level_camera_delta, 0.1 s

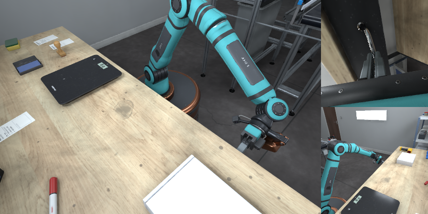R 226 602 330, -67 42 -61, 31 91 28, 5. Camera 1407, -3 71 70, 100 5 0

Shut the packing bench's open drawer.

R484500486500500500503
